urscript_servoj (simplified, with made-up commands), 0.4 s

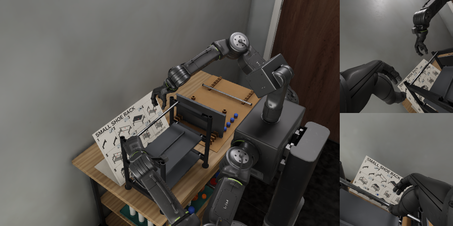R joints 124 9 -108 92 91 -69 96, 517 73 404, -7 17 -98, 98 -14 -10, 30, tips 9 18 104, 18 61 106, 4 61 105, -8 34 55, -18 33 50. L joints 106 109 -84 123 125 -46 -18, 402 348 450, 36 -40 -85, -76 40 -51, 25, tips 12 -15 104, 20 -52 105, 5 -53 105, -8 -34 56, -18 -33 50. Torso joints 803. Base. Camera -205 983 1407, 44 -60 -67, -81 -59 0
right: servoj([2.1632, 0.1542, -1.8847, 1.6094, 1.5925, -1.2074, 1.6684])
right: rq_move(159)
right: set_thumb([0.009, 0.018, 0.104])
right: set_index([0.018, 0.061, 0.106])
right: set_middle([0.004, 0.061, 0.105])
right: set_ring([-0.008, 0.034, 0.055])
right: set_little([-0.018, 0.033, 0.050])
left: servoj([1.8414, 1.8982, -1.4692, 2.1533, 2.1812, -0.8099, -0.3161])
left: rq_move(175)
left: set_thumb([0.012, -0.015, 0.104])
left: set_index([0.020, -0.052, 0.105])
left: set_middle([0.005, -0.053, 0.105])
left: set_ring([-0.008, -0.034, 0.056])
left: set_little([-0.018, -0.033, 0.050])
set_torso([0.803])
set_base([0.000, 0.000, 0.0000])

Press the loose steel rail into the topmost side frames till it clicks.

right: servoj([2.2889, 0.4021, -2.0100, 1.8150, 1.6157, -1.1752, 1.7422])
right: rq_move(158)
left: servoj([1.6876, 1.5005, -1.3155, 2.3065, 1.3992, -0.9819, 0.6345])
left: rq_move(219)
left: set_thumb([0.012, -0.021, 0.104])
left: set_index([0.020, -0.043, 0.105])
left: set_middle([0.005, -0.046, 0.105])
left: set_ring([-0.009, -0.034, 0.055])
set_torso([0.802])
set_base([0.000, 0.000, 0.0003])
